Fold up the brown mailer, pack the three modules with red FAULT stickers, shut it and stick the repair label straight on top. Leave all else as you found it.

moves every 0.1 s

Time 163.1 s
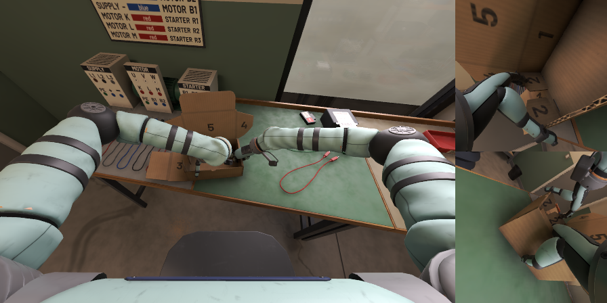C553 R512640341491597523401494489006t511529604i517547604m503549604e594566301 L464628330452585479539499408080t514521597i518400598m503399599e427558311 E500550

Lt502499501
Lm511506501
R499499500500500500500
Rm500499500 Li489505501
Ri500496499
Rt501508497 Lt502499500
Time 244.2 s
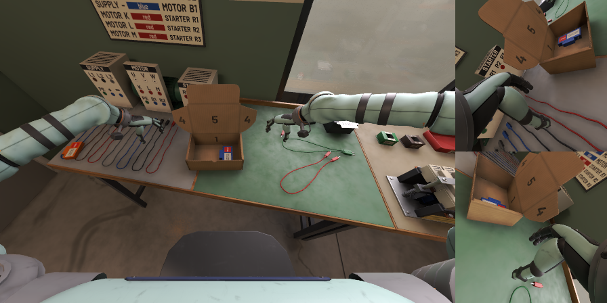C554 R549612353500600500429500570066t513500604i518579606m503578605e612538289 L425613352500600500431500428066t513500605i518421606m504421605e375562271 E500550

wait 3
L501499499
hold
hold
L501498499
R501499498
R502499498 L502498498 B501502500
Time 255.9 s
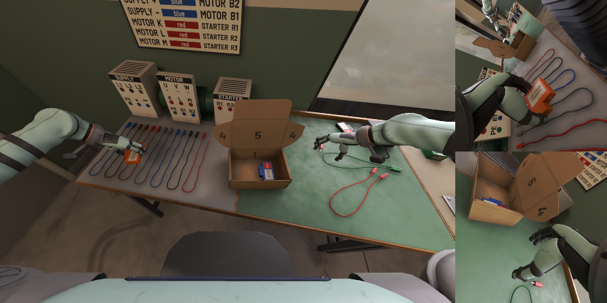C553 R592613332500600500429500570066t513500604i518579606m503578605e631535257 L413615333498598519400499492054t512493604i518426606m504426605e370567256 E500550

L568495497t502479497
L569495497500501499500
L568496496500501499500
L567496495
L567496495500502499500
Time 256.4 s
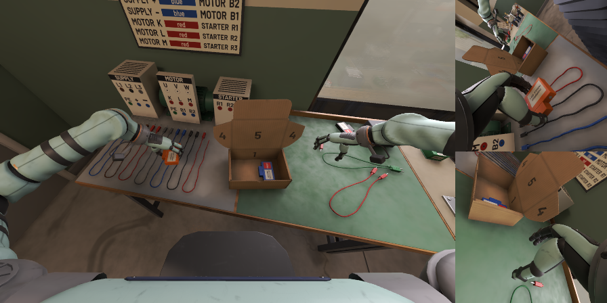C553 R592613332500600500429500570066t513500604i518579606m503578605e631535256 L450614331498598519400500494054t512493604i518426606m504426605e377573269 E500550

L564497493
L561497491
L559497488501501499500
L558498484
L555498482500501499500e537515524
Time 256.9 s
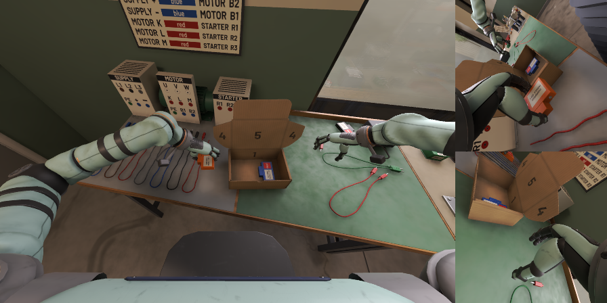C553 R592613332500600500429500570066t513500604i518579606m503578605e630535256 L483614325499598519400500496054t512493604i518426606m504426605e393580286 E500550

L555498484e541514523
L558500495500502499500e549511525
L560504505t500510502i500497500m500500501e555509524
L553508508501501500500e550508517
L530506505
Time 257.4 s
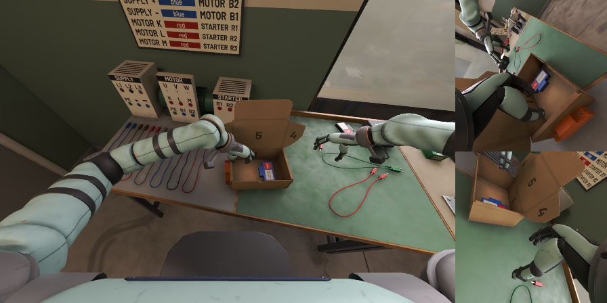C553 R592614332500600500429500570066t513500604i518579606m503578605e630535256 L512617325499598519400499499040t513485605i517433606m504432605e419585298 E500550

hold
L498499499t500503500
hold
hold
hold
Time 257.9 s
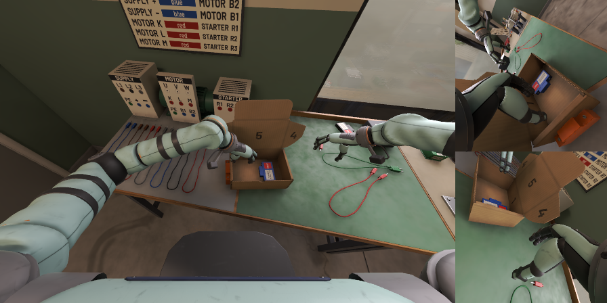C553 R592613332500600500429500570066t513500604i518579606m503578605e631535256 L513617326500598519400500499044t513489605i517432606m504432605e421586299 E500550

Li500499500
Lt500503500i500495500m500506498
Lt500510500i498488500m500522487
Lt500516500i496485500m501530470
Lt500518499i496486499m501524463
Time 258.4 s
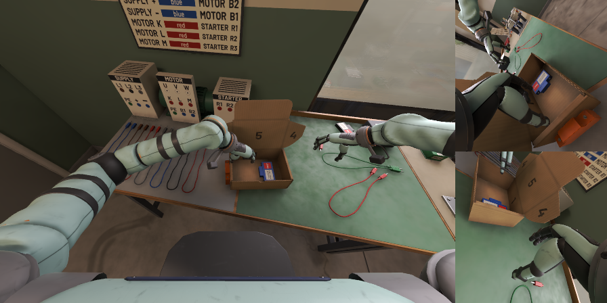C553 R592614332500600500429500570066t513500604i518579606m503578605e630535256 L513617326500598519400500499050t513501605i515419606m504457586e421586298 E500550

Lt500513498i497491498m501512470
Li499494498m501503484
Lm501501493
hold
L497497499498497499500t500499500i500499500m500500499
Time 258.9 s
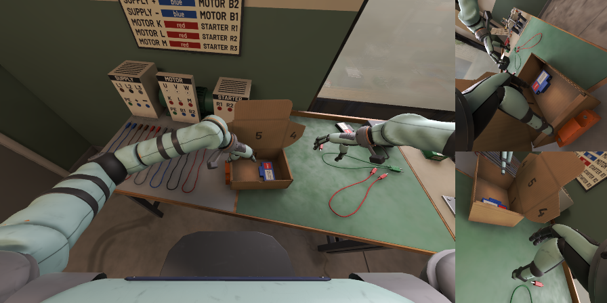C553 R592614332500600500429500570066t513500604i518579606m503578605e630535256 L513617326500598519400500498060t513510603i513411604m506463562e421586298 E500550

L491495499494490498500
L486493499489483496500t500498501i500502501
L483491499486478495500
L481491499485475495500t500498501i500502501
L480492499484474494500
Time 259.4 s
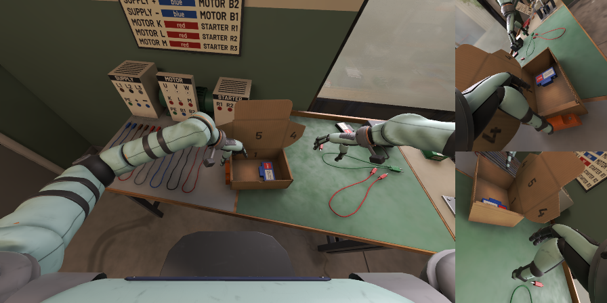C553 R592614332500600500429500570066t513500604i518579606m503578605e630535256 L505614325505600496408503461056t513508604i513414605m505463562e414585296 E500550

L481493499484474494500t500498501i500501501
L482495499486474494500t500493501i500505501m500500499
L483498500488474492500t500497500i500503500m500500501e485509485
L484502500489472489500t500495501i500504501m500500499e484518478
L484506500490470486500t500502500i500495499m500500501e485524471
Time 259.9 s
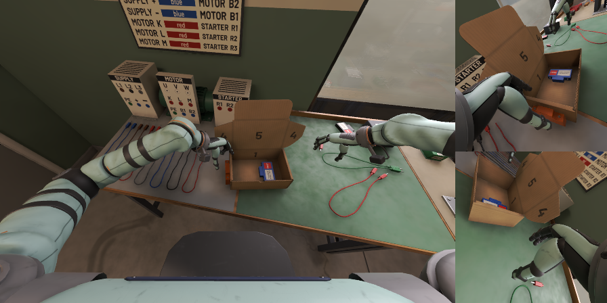C553 R592614332500600500429500570066t513500604i518579606m503578605e630535256 L497613325529594480440501420047t513502605i513421607m505463562e404589288 E500550

L484509499492469483500t500501500i500498499
L485511499493469481500t500495500i500501500m500500499
L486513499494471481500t500499499i500499499m500500499
L488512499496473483500t500498499i500499498m500500499
L491509498497478486500t500499499m500500501
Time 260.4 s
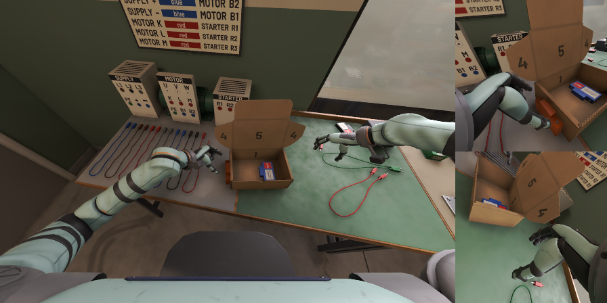C553 R592613332500600500429500570066t513500604i518579606m503578605e631535257 L491619326565576496492501400046t513501605i513421607m505463562e401606265 E500550

L494507498498484490500
L497503499499492495500i500500499
Li500502500
hold
Li499501500
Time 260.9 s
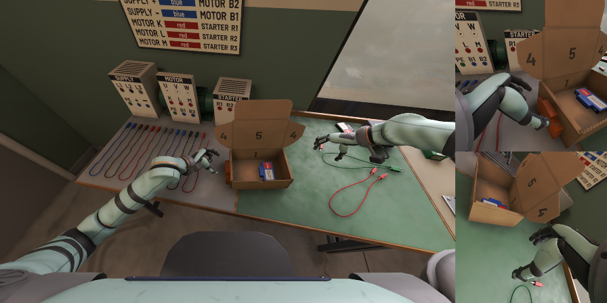C553 R592614332500600500429500570066t513500604i518579606m503578605e630535257 L490621326571571501502500400044t513499604i513422605m505463563e403611257 E500550

L499499499
Lt500499500i500501500
L504505499i500501500
L511513500t500498500i500502500
L514518501
L514519501i500502500
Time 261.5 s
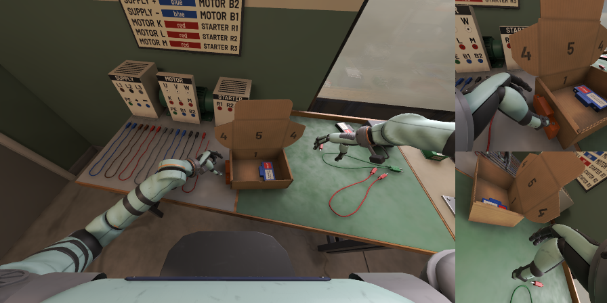C553 R592614332500600500429500570066t513500604i518579606m503578605e630535257 L494626326571571501502500400042t513498604i513424605m505463563e407614257 E500550

L511515500t500498500
L509509499i500503500
L505505499t500497500
L503502499t500494500i500507500m500500499
Lt500497500i500503500
